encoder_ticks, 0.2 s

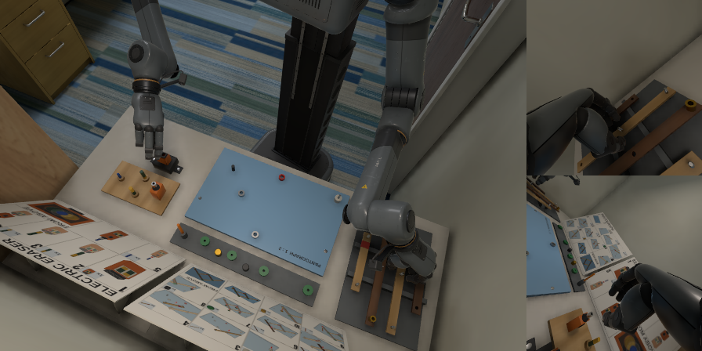R joints 17 62 -56 115 -10 -20 47, 534 -118 989, 46 11 -88, 58 72 39, 30, tips 17 23 123, 26 70 124, 6 70 124, -13 40 67. L joints -3 21 9 92 -15 -93 89, 408 547 900, -1 -1 -100, 18 -98 1, 30, tips 17 -23 124, 26 -70 125, 6 -70 124, -13 -41 66. Torso joints 799. Base. Camera 753 355 1696, -40 -25 -88, -57 82 3
2236,2759,1414,3361,1940,1826,2588,30,17,23,123,26,70,124,6,70,124,-13,40,67,2014,2288,2153,3095,1876,988,3066,30,17,-23,124,26,-70,125,6,-70,124,-13,-41,66,799,0,0,2048

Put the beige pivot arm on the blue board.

2234,2760,1416,3362,1939,1827,2588,31,17,23,123,26,70,124,6,71,124,-13,40,67,2051,2292,2163,3023,1867,998,3107,30,17,-24,124,26,-70,125,6,-70,124,-13,-41,66,799,0,0,2048
